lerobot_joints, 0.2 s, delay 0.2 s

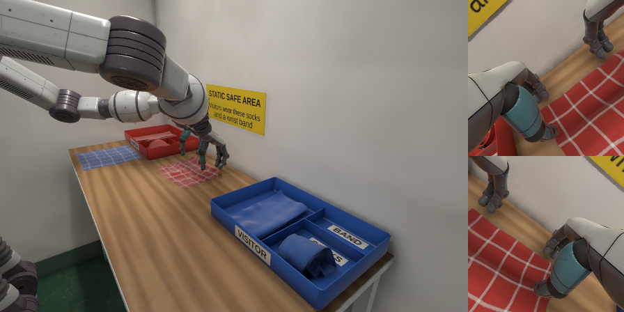R joints 84 28 -108 76 57 -46 61, 786 -97 45, -14 -1 -99, 99 10 -14, 60, tips 21 18 153, 30 98 154, 6 98 154. L joints 51 22 -50 76 30 -70 32, 788 88 49, -14 2 -99, -98 12 14, 60, tips 21 -18 154, 30 -98 154, 6 -98 154. Torso joints 570. Base. Camera 262 -967 477, 56 75 -36, 80 -59 1
{"right_j1.pos": 84.0, "right_j2.pos": 28.5, "right_j3.pos": -108.4, "right_j4.pos": 75.9, "right_j5.pos": 56.9, "right_j6.pos": -45.9, "right_j7.pos": 61.4, "right_grip.pos": 50, "right_thumb_x.pos": 21.2, "right_thumb_y.pos": 17.6, "right_thumb_z.pos": 153.3, "right_index_x.pos": 30.3, "right_index_y.pos": 97.9, "right_index_z.pos": 154.1, "right_middle_x.pos": 6.0, "right_middle_y.pos": 98.0, "right_middle_z.pos": 154.5, "left_j1.pos": 51.0, "left_j2.pos": 21.6, "left_j3.pos": -49.8, "left_j4.pos": 75.6, "left_j5.pos": 30.1, "left_j6.pos": -69.9, "left_j7.pos": 31.9, "left_grip.pos": 51, "left_thumb_x.pos": 21.4, "left_thumb_y.pos": -17.6, "left_thumb_z.pos": 153.6, "left_index_x.pos": 29.7, "left_index_y.pos": -98.4, "left_index_z.pos": 154.4, "left_middle_x.pos": 5.7, "left_middle_y.pos": -97.7, "left_middle_z.pos": 154.4, "t1.pos": 570.4, "forward.pos": 0.0, "left.pos": 0.0, "turn_left.pos": 0.0}

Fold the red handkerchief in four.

{"right_j1.pos": 83.8, "right_j2.pos": 28.0, "right_j3.pos": -108.2, "right_j4.pos": 74.6, "right_j5.pos": 57.5, "right_j6.pos": -45.6, "right_j7.pos": 60.3, "right_grip.pos": 50, "right_thumb_x.pos": 21.1, "right_thumb_y.pos": 17.8, "right_thumb_z.pos": 153.3, "right_index_x.pos": 30.3, "right_index_y.pos": 97.9, "right_index_z.pos": 154.0, "right_middle_x.pos": 6.1, "right_middle_y.pos": 98.5, "right_middle_z.pos": 154.3, "left_j1.pos": 51.5, "left_j2.pos": 21.1, "left_j3.pos": -49.8, "left_j4.pos": 74.2, "left_j5.pos": 30.2, "left_j6.pos": -69.4, "left_j7.pos": 31.4, "left_grip.pos": 51, "left_thumb_x.pos": 21.7, "left_thumb_y.pos": -17.3, "left_thumb_z.pos": 153.5, "left_index_x.pos": 29.7, "left_index_y.pos": -99.2, "left_index_z.pos": 154.8, "left_middle_x.pos": 5.7, "left_middle_y.pos": -97.6, "left_middle_z.pos": 154.2, "t1.pos": 570.4, "forward.pos": -0.1, "left.pos": -0.1, "turn_left.pos": 0.0}
